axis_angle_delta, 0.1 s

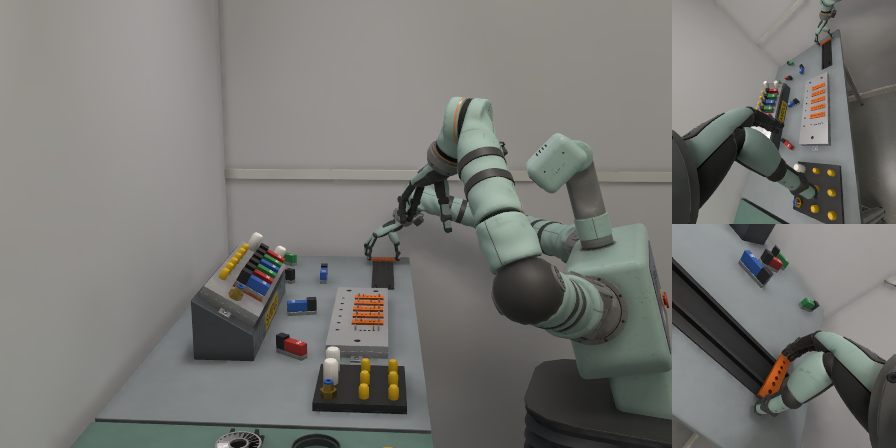R 700 -374 24, 1 0 -100, 94 34 1, 70, tips 13 -2 105, 18 81 105, 4 82 105. L 372 296 298, 0 0 -100, -88 48 0, 81, tips 13 10 103, 18 -89 104, 3 -90 105. Base. Camera 53 1368 549, 41 -89 -22, -91 -42 0

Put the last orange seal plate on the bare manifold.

right position: 0.0 0.0 -0.2; gripper: 5.1; thumb: -0.1 0.5 0.0; index: 0.0 -0.5 0.0; middle: 0.0 -0.5 0.0
left position: 0.0 0.0 0.0; rotation: -0.45 -0.60 0.66 0.2
